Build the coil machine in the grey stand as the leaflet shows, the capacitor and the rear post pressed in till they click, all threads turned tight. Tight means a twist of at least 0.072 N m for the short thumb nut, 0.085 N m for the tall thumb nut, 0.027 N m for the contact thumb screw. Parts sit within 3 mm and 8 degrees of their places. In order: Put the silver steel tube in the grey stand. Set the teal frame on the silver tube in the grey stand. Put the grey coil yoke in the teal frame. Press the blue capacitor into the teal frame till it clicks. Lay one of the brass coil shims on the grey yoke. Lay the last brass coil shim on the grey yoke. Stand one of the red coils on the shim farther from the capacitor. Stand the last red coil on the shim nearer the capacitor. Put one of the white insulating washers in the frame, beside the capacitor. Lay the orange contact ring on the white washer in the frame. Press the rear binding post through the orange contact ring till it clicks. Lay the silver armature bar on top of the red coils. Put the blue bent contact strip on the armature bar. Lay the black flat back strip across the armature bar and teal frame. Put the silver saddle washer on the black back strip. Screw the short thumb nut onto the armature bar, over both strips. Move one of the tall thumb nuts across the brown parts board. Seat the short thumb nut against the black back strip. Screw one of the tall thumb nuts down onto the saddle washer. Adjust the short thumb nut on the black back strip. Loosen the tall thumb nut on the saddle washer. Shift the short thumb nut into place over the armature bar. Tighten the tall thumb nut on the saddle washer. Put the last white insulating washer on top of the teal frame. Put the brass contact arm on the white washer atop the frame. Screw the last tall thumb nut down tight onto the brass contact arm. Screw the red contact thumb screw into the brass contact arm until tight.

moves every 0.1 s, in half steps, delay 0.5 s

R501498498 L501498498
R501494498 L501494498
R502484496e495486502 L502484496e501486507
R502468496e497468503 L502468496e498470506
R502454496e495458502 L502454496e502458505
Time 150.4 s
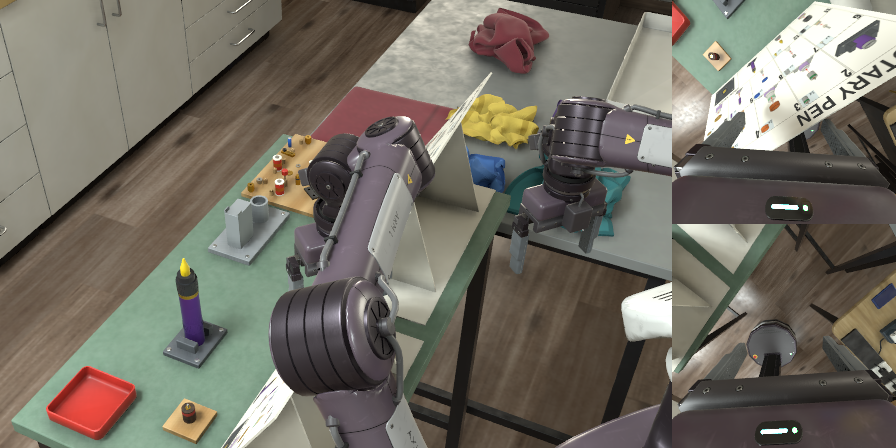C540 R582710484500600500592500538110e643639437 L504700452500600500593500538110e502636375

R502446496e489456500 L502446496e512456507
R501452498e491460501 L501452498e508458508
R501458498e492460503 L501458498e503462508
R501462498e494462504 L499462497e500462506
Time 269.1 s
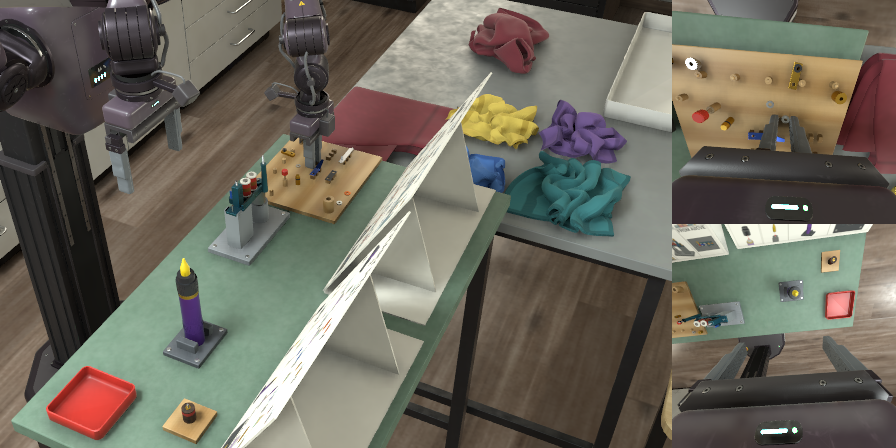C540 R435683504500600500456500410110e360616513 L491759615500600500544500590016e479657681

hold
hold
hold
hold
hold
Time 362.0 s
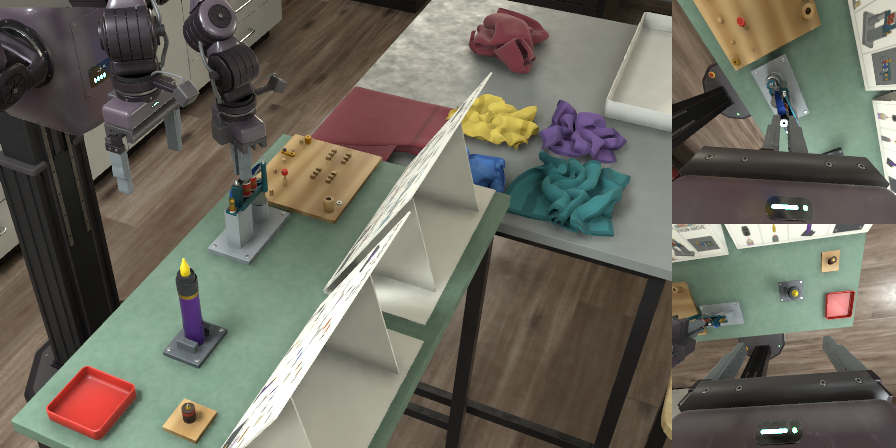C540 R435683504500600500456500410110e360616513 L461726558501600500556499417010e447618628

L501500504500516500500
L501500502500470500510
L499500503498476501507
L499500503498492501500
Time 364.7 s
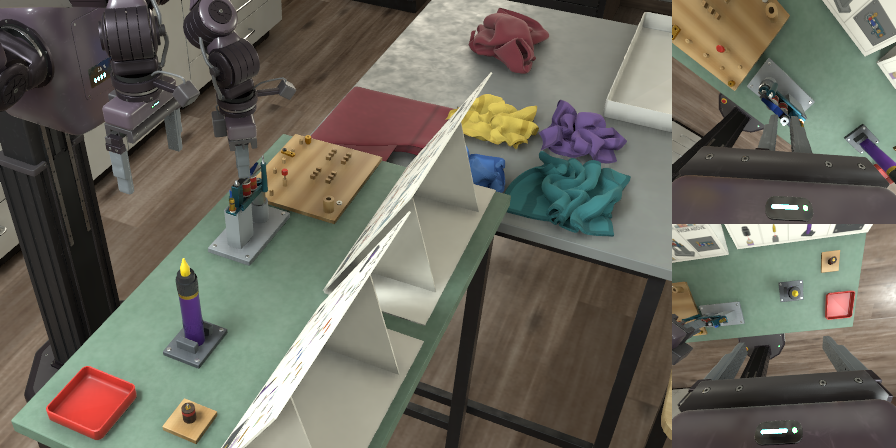C540 R435683504500600500456500410110e360616513 L461724559500600500530500404017e446617629

L499500503500398500500
L497498503499396498500
L497498503499396498500
L499498503500396500500e518522498
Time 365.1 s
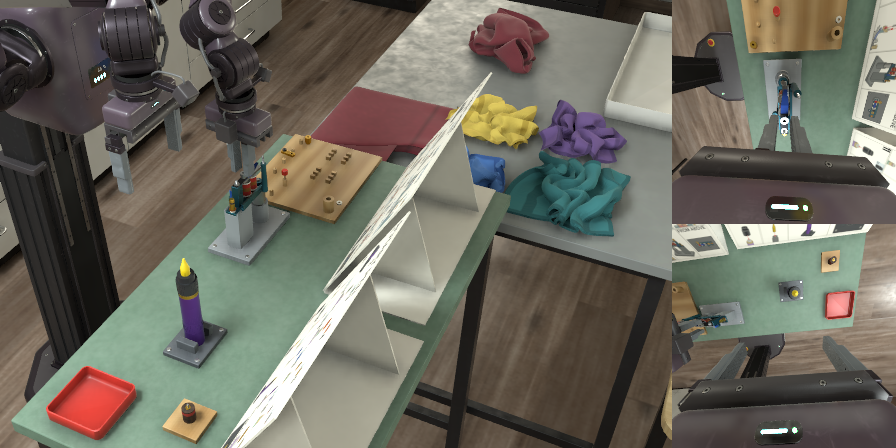C540 R435683504500600500456500410110e360616513 L461724559501600500589499455017e453622631

L499500503500398500500
L499500503499398498500
L499500503499396498500e514522498
L499498503500396500500e503508497
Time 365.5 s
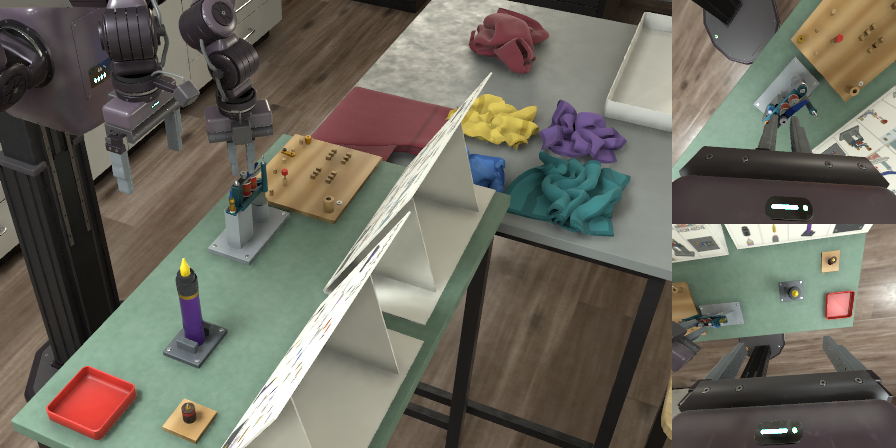C540 R435683504500600500456500410110e360616513 L461724559501600500595499532017e460628631

L497498503500396500500e503504497
L497498503499396498500e501502497
L499498504499396498500e497500497
L499498504500398500500e499502498
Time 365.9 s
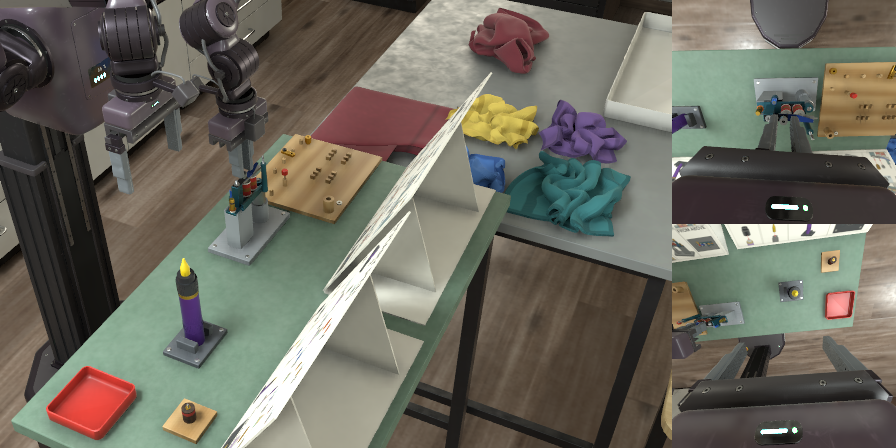C540 R435683504500600500456500410110e359616513 L461724559500600501552499585017e464633631

L499498503500398500500e501502497
L499500503500396500500e503506497
L499504503500396500500e503506497
L499506503500396500500e503508497
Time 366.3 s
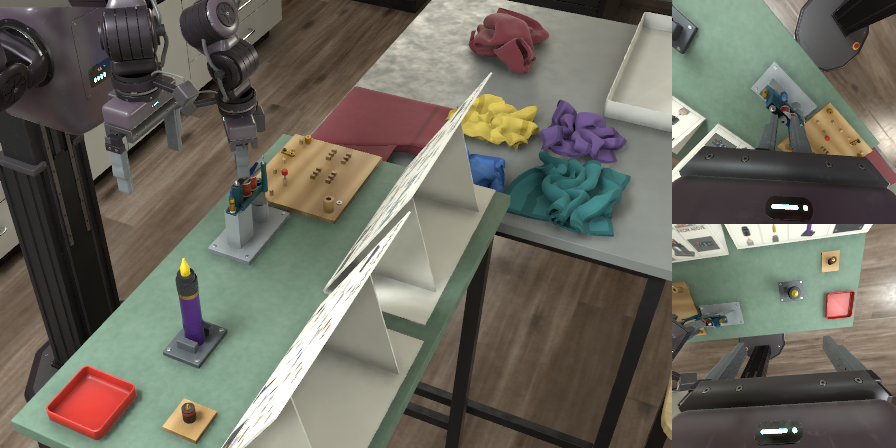C540 R435683504500600500456500410110e359615513 L461724559500600500465500594017e465634631

L499508503499396498500e503508497
L499508503499404498490e503508497
L499504504500440500500e503506497
hold
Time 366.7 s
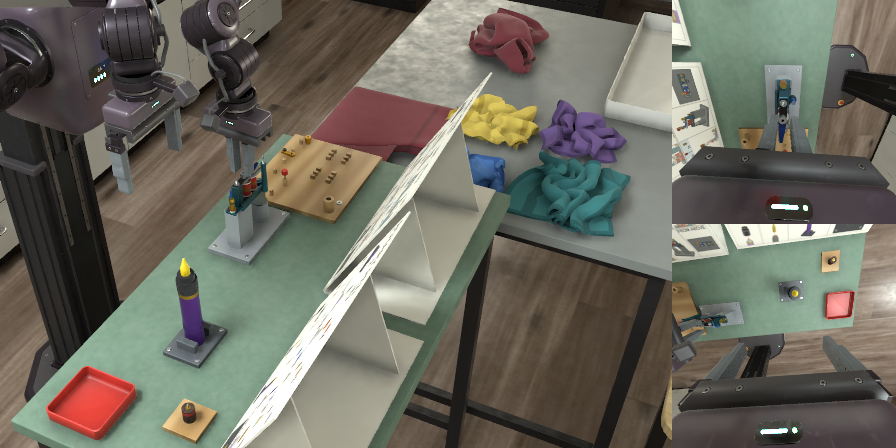C540 R435683504500600500456500410110e359616513 L461724559499600500409499541017e465635631

hold
hold
hold
L499498503500500500497
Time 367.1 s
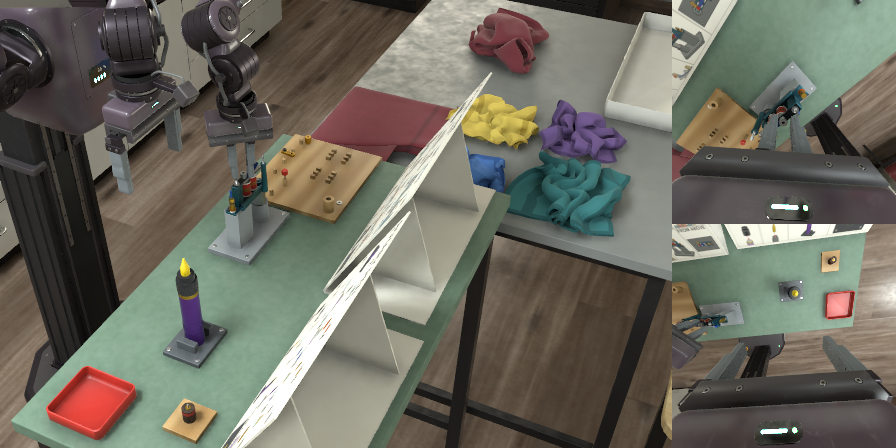C540 R435683504500600500456500410110e359616513 L461726559500600500403500475017e466636631

L499498503500500500497
L499498503500500500497
L499500503498500501497
L499500503498500501497
hold
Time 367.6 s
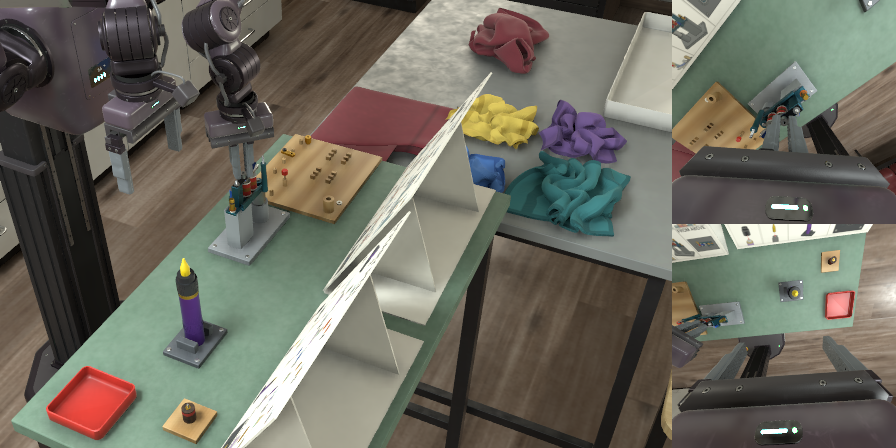C540 R435683504500600500456500410110e359616513 L461726559500600500406500467010e466636631

hold
hold
L499498503500546500500
L499498503500592500500
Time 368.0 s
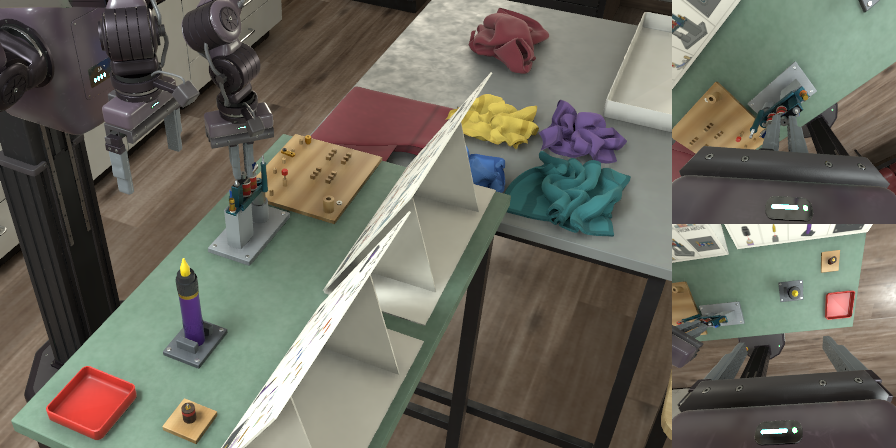C540 R435683504500600500456500410110e359616513 L461726559499600500406499467010e466636631

L499498503500606500500e477474495
L497498503500606500500
L497498505500608500500e475474495
L499500504498608501500
L501498502498608501500e473474494
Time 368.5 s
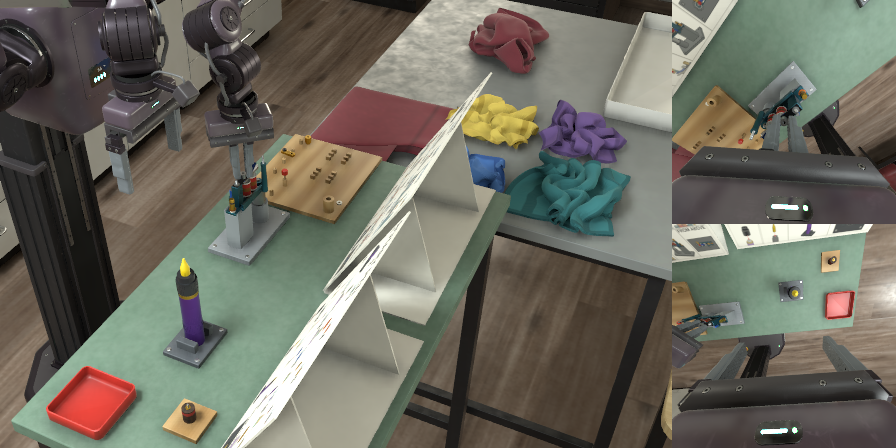C540 R435683504500600500456500410110e359616513 L461726559499600500404499471010e466635631

L501498502500608500500
L499498503500608500500
L499498503500606500500
L499498503498606501500e468478491
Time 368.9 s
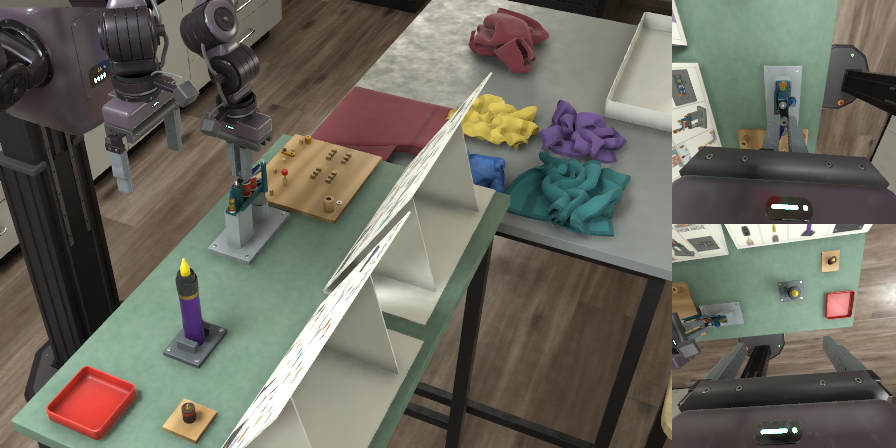C540 R435683504500600500456500410110e359616513 L461726559499600501419499559010e461629630

L499498504498608501500
L499498504500608500500
L499498503500608500500e481492491
L499500503500608500500e494498495
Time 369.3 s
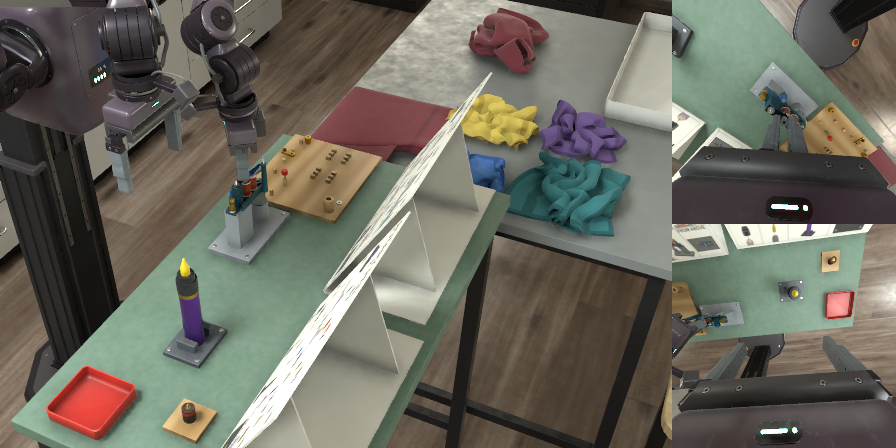C540 R435683504500600500456500410110e360616513 L461726559500600501489499599010e455624630

L501500504500608500500e503502497
L501498504501608502500e503502497
L499498504501606502500e499502498
L499498504500606500500e499502498
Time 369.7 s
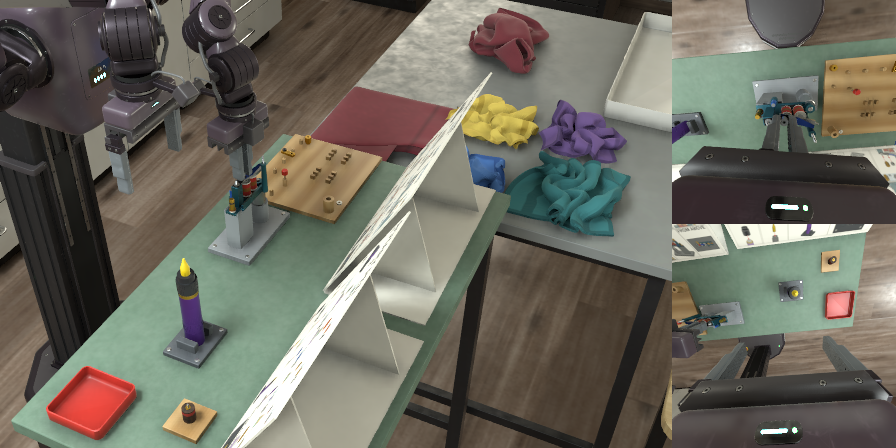C540 R435683504500600500456500410110e360616513 L461726559500600501566499575010e448619628

L499498504500608500500e501502497
L499498503500608500500e499502496
L499500503500608500500e498502494
L499500503500608500500e501502496
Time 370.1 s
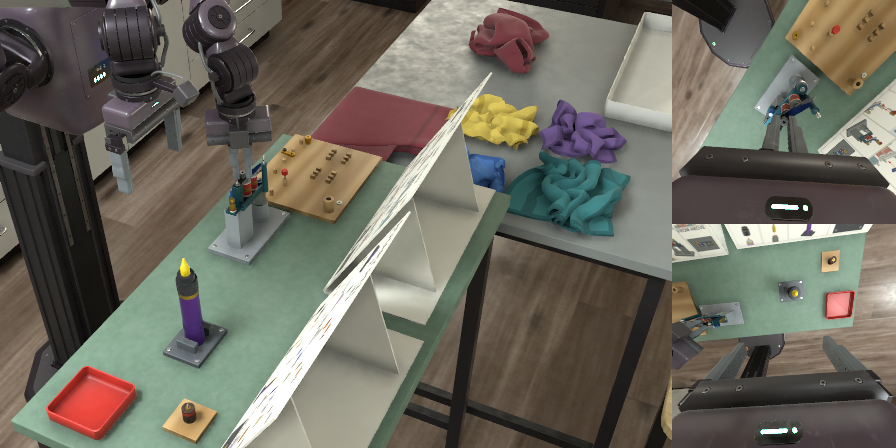C540 R435683504500600500456500410110e360615513 L461726559500600500600500502010e447618628

L499498503500608500500e505504496
L499498503500608500500
L499498503500608500500
L499498503500608500500
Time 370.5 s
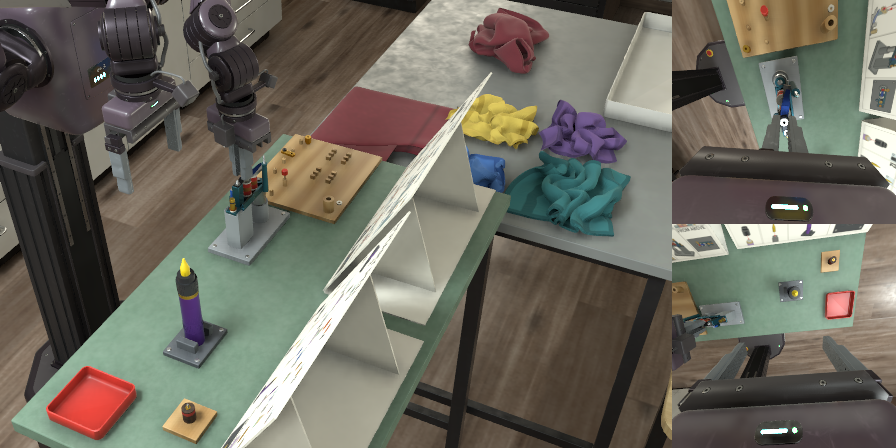C540 R435683504500600500456500410110e360616513 L461726559500600500569500428010e447618629

L499498503500596500500
L499498504500536500500
L499498504500478500510
L501498502500472500507
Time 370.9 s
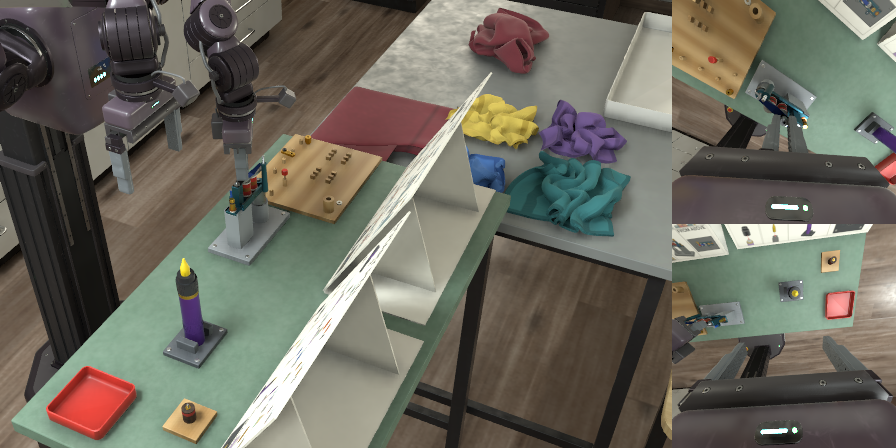C540 R435683504500600500456500410110e360615513 L461726559500600499493499400010e446617628

L501500502500488500500
hold
L497498503
hold
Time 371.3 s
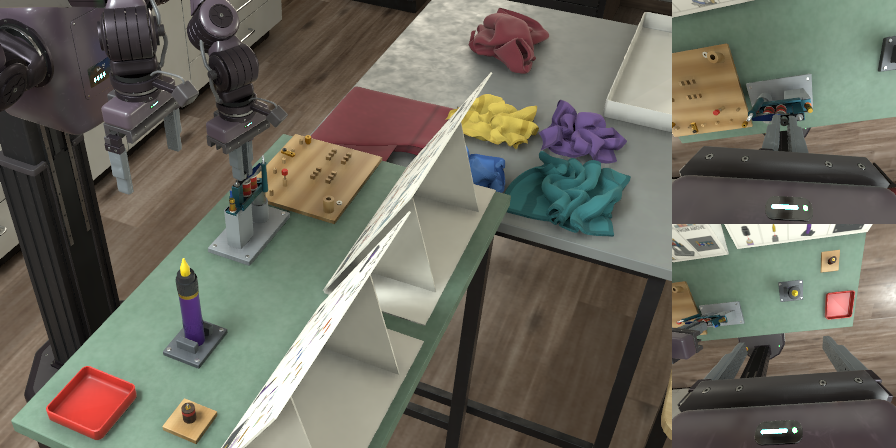C540 R434683504500600500456500410110e360615513 L461726559500600500439500421010e440615627

hold
hold
L499492504
L499484503500492500500
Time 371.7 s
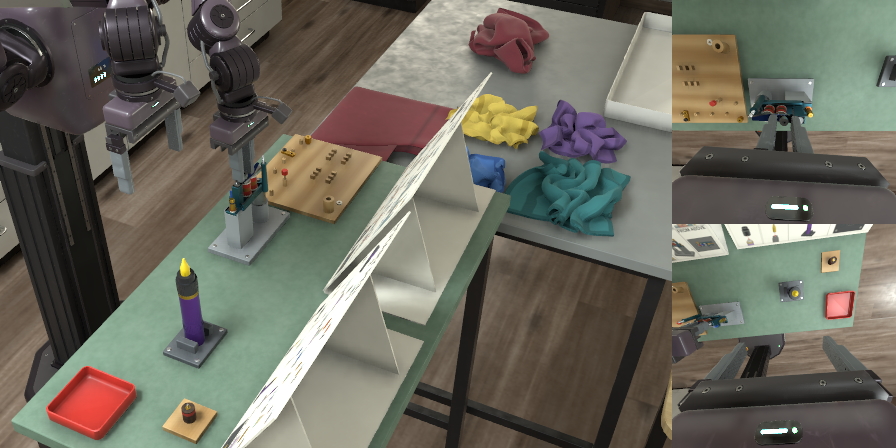C540 R435683504500600500456500410110e360615513 L461726559500600500449500414020e441616627

L499488503500456500500
L499496503500418500500
L499498503498400501500
L501498502497396499500
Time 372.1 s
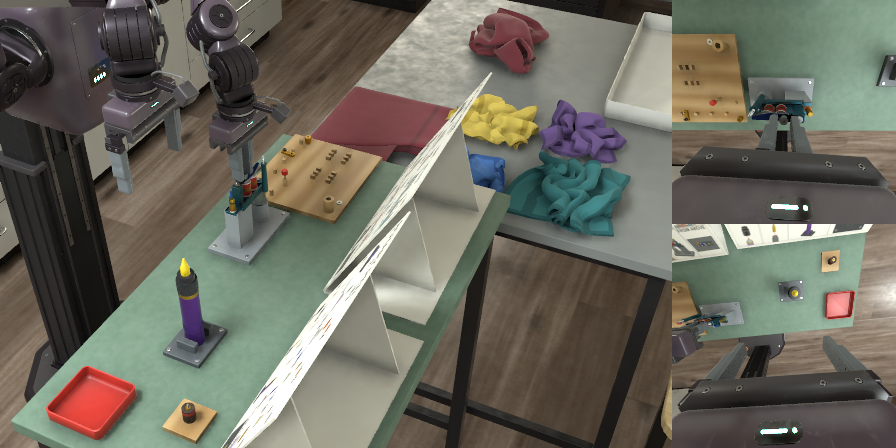C540 R435683504500600500456500410110e360615513 L461726559500600500449500414017e441615627

L499500504500396500500
L499500504500398500500
L499498503500398500500
L499498503500396500500
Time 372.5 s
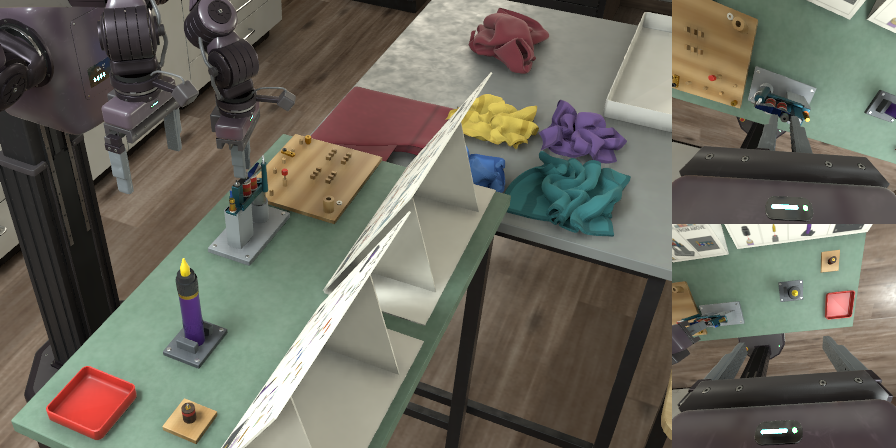C540 R435683504500600500456500410110e360615513 L461724559500600500490500401017e444616628

L499500503499396498500
L499500503499398498500
L499498503500398500500
L499498504500396500500
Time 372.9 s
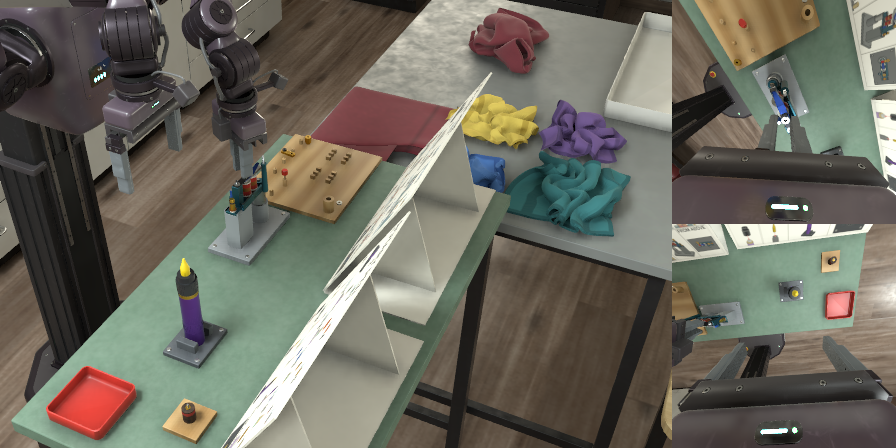C540 R435683504500600500456500410110e360615513 L461724559500600500564500423017e452620630

L499498504500396500500
L499498503500398500500e515524495
L499500503500396500500
L499500503501396497500
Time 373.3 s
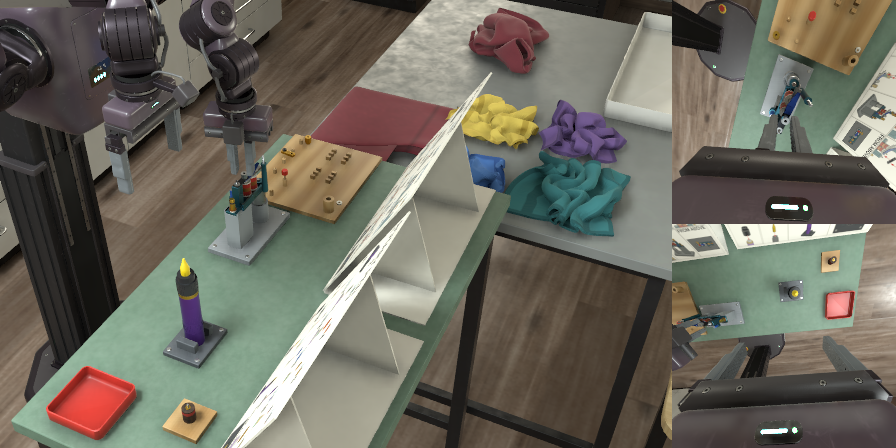C540 R435683504500600500456500410110e359615513 L461724559500600500600499492017e458626631

L499498504501396497500e505510494
L499498503500396500500e501504497
L499498503500398500500e499500498
L499500503499398498500e501502497
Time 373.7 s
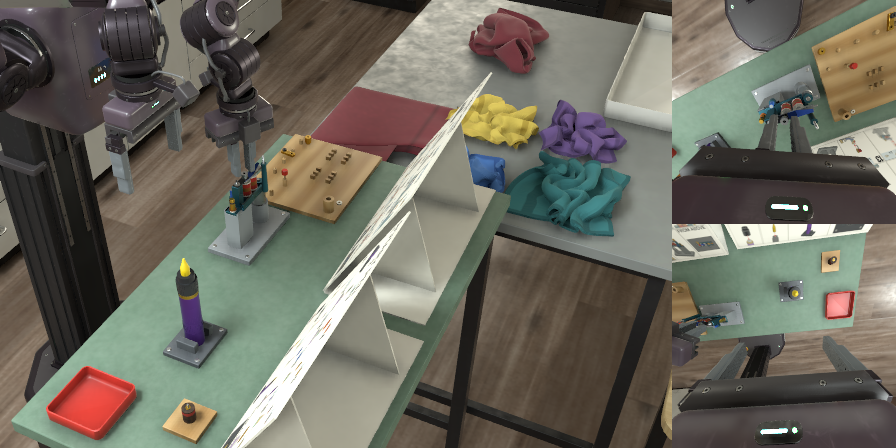C540 R435683504500600500456500410110e359616513 L461724559500600500575500566017e463631631

L499500504499396498500e499500498
L499500504500396500500e501504497
L501498502500396500500e501504497
L499498503500396500500e499500498
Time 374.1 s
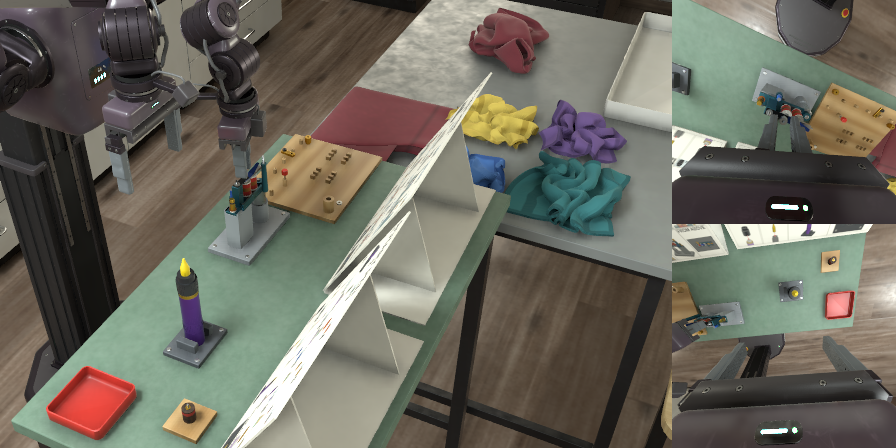C540 R435683504500600500456500410110e359616513 L461724559500600501505499600017e465634631

L499502503500396500500e501504497
L499506503499396498500e503506497
L499508503499398498500e505510496
L499508503500404500490e506510498
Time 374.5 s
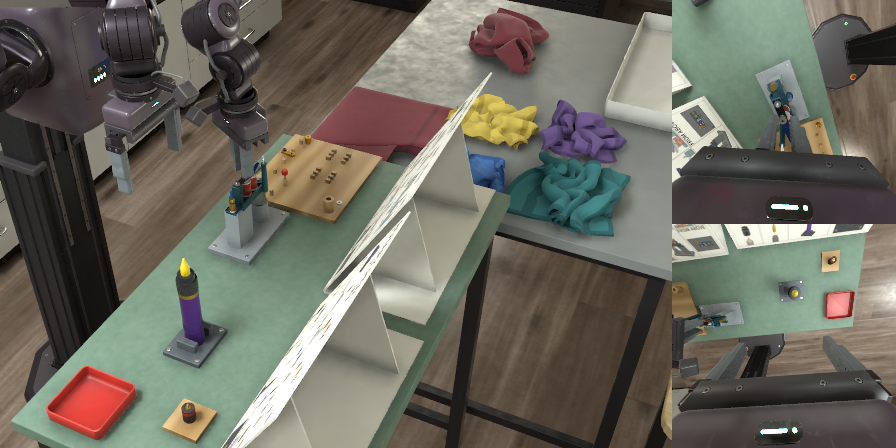C540 R435683504500600500456500410110e359616513 L461724559500600501432499573017e465634631

L499504504500440500500e501506497
L499500504
hold
L499498503498500501500
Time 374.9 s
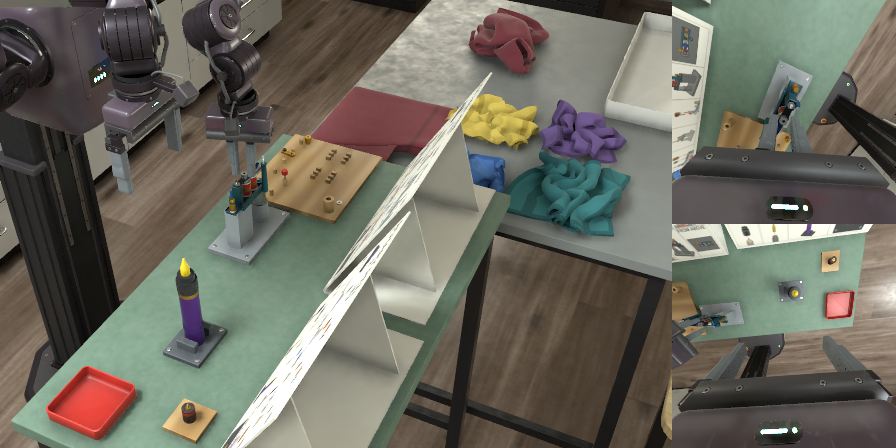C540 R435683504500600500456500410110e359615513 L461725559500600500400500502017e465635631

hold
hold
L499498503500500500497
L499498503500500500497
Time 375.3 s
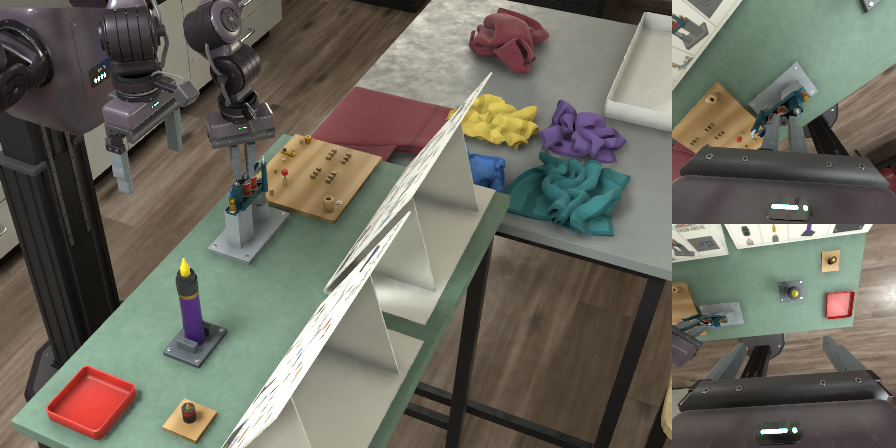C540 R435683504500600500456500410110e359616513 L461726559500600500406500467011e466636631

L499498503500500500497
L499498503500500500497
L499500504500500500497
hold
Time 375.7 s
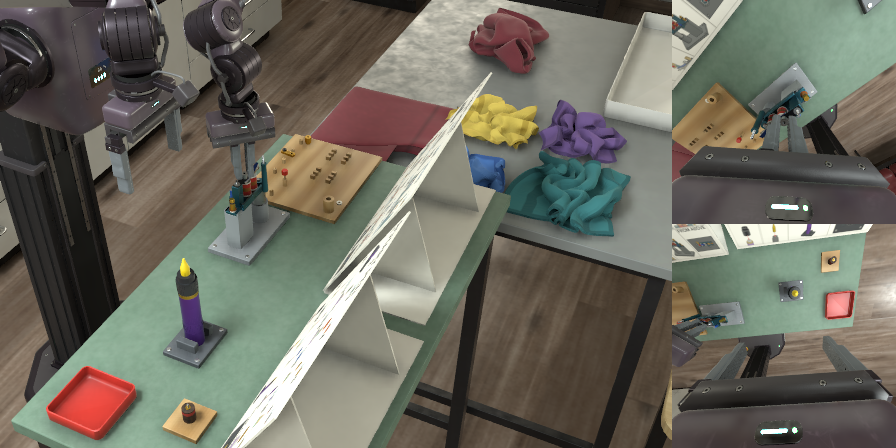C540 R435683504500600500456500410110e359616513 L461726559499600500406499467011e466636632

hold
hold
L497498503500546500500
L497498503500592500500e481478493
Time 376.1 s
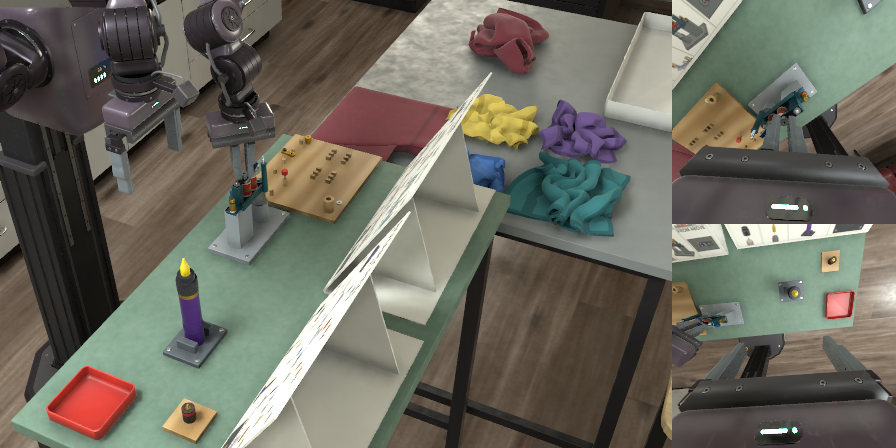C540 R435683504500600500456500410110e359616513 L461726558499600500406499466010e466636631

L497498503500608500500
L495498504500608500500
L497500503500608500500e475474495
L499500504498608501500
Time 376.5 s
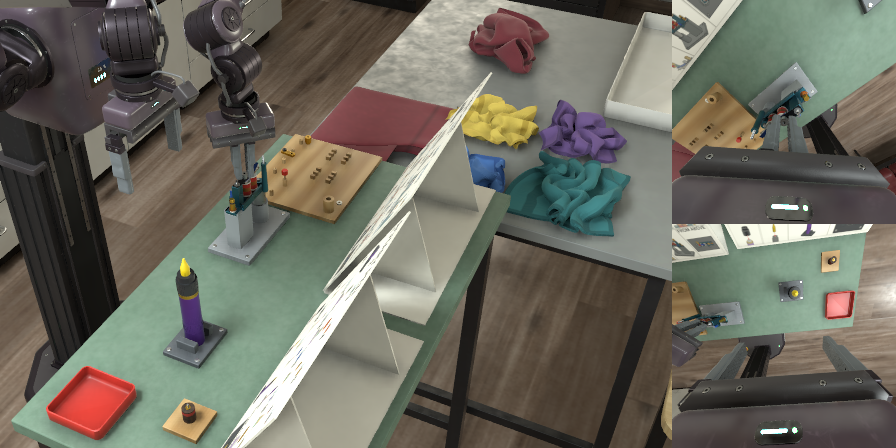C540 R435683504500600500456500410110e359616513 L461726559499600500406499466010e466636631

L499498504498608501500
L499498503500606500500e470474491
L501498502500608500500
L501498502500608500500
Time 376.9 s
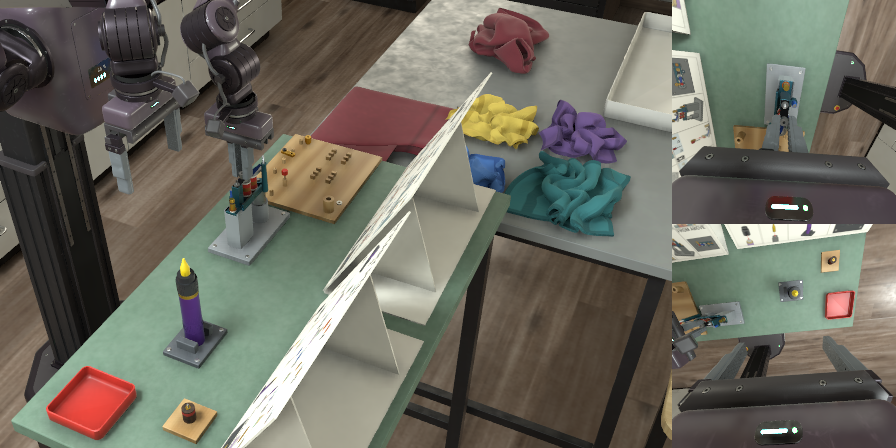C540 R435683504500600500456500410110e359616513 L461726559499600501414499550011e462631631

L499498503500608500500e468478491
L499498504500608500497
L499498504498606501497
L499498503499608503497e484492495
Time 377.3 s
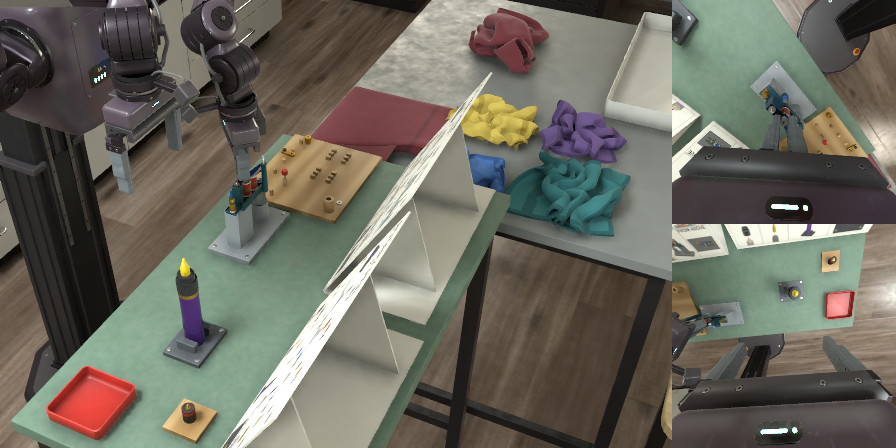C540 R435683504500600500456500410110e360616513 L461726559500600501469499595010e456625630

L499498503500608500500e496500495
L501498502500608500497e501504496
L501498504500608500497e499502496
L499498504500608500500e497500497
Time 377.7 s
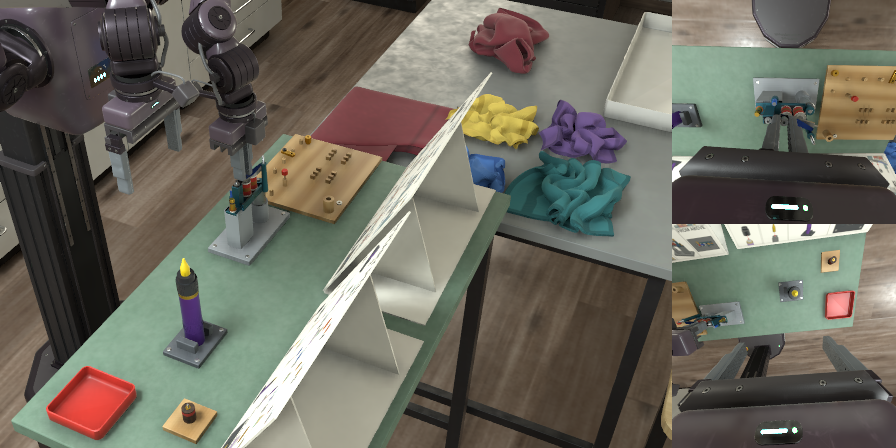C540 R435683504500600500456500410110e360616513 L461726559501600501558499581010e449620628

L499498504500606500497e501502497
L499500504500606500497e505506496
L499500503500608500497e505504496
L499498503501608502497e501502496
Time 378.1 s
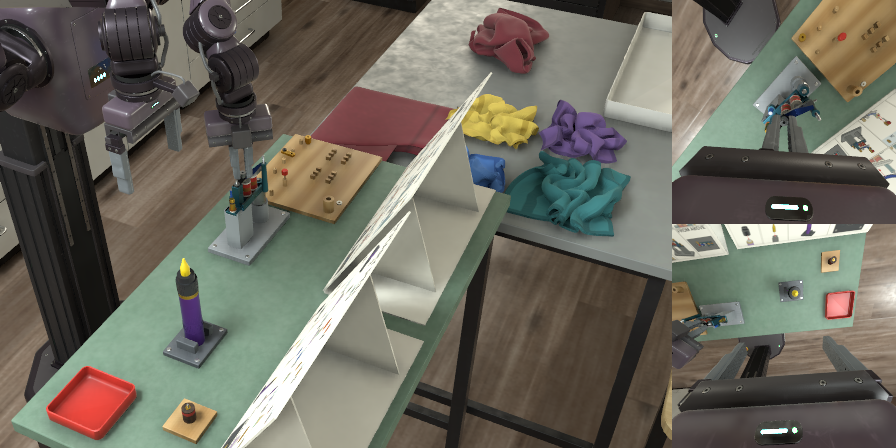C540 R435683504500600500456500410110e360616513 L461726559500600500599500512010e447618628

L499498504501608502497e496502495
L499498504500608500500e499502496
L499498503500610500500
L499498503500608500500
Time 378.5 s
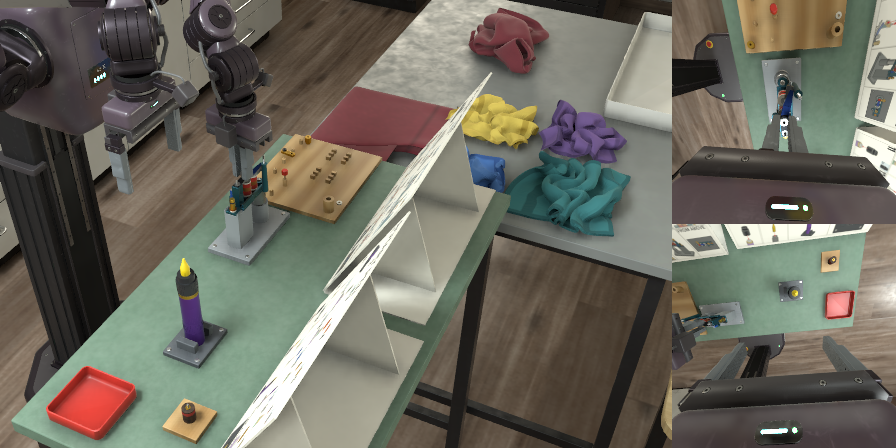C540 R435683504500600500456500410110e360616513 L461726559501600500583499444010e447618629

L499498503500608500500
L499498503500596500500
L499498503500536500500
L499498503500478500507
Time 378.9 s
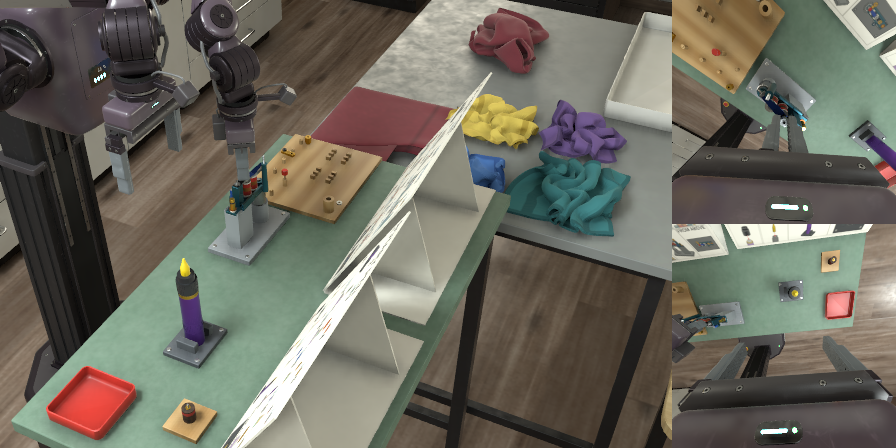C540 R435683504500600500456500410110e360616513 L461726559500600500504500400010e447618629

L501500502500470500500
hold
hold
hold
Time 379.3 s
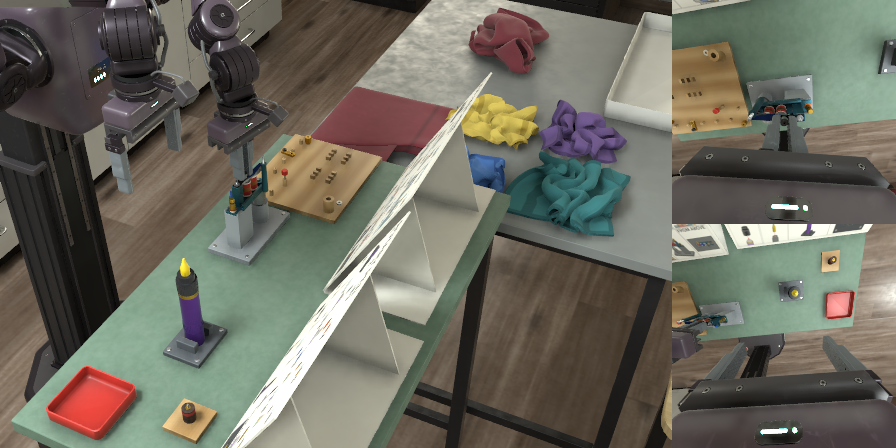C540 R435683504500600500456500410110e360616513 L461726559500600500437500423010e440615626

L497498505
hold
hold
hold
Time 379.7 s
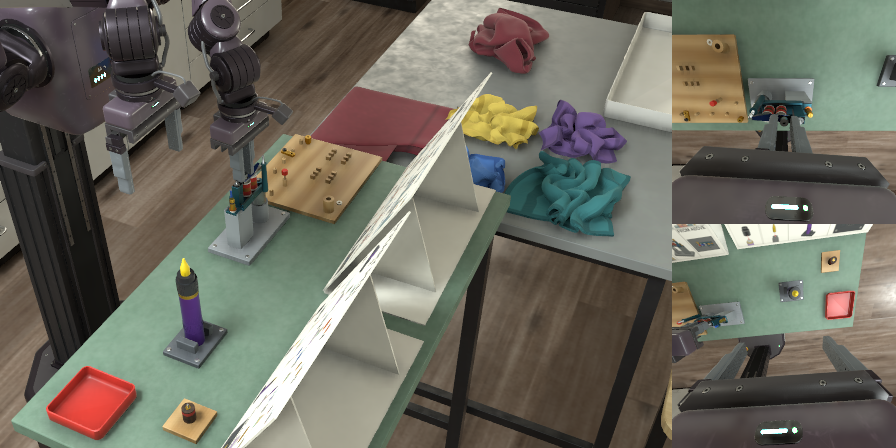C540 R435683504500600500456500410110e360616513 L461726559500600500449500414017e441616626

L499490503
L499484503498492501500
L499488503497456499500
L499496504499418498500
L499500503500400500500
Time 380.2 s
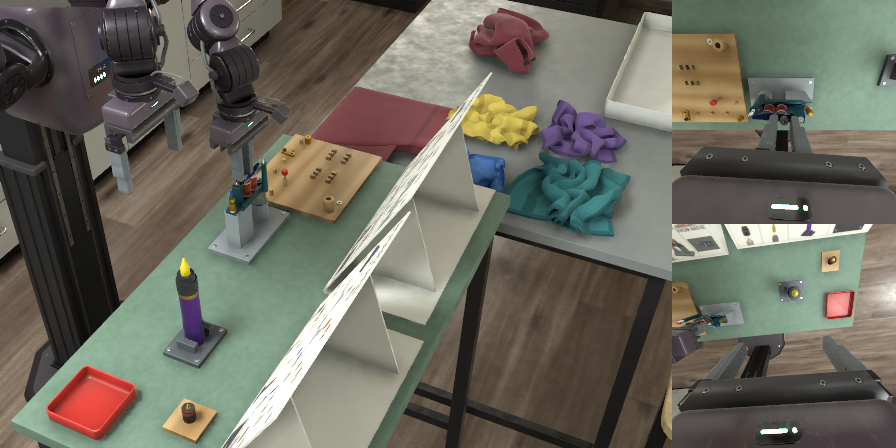C540 R435683504500600500456500410110e360616513 L461726559500600500449500414017e441616627

L501498502500396500500
L499498503500396500500
L497500503500396500500
L499500504500398500500
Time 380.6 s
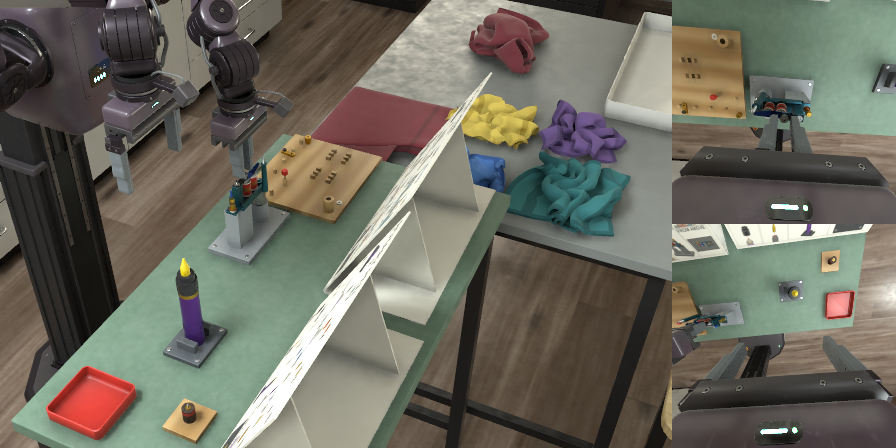C540 R435683504500600500456500410110e360616513 L461724559500600499455499410017e442615628

L499498504499398498500
L499498503499396498500
L499500503500396500500
L499500503500396500500
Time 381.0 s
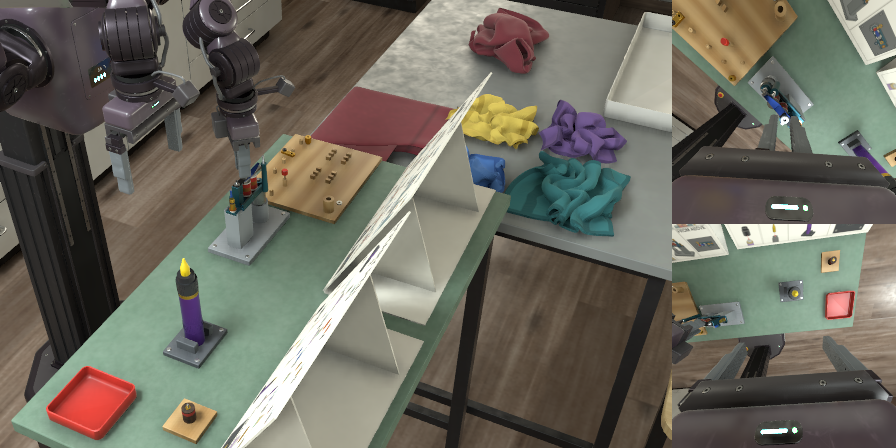C540 R435683504500600500456500410110e360616513 L461724559500600500539500408017e449619630

L499498504499398498500
L499498504499398498500
L499498503500396500500
L499500503500396500500e515524495
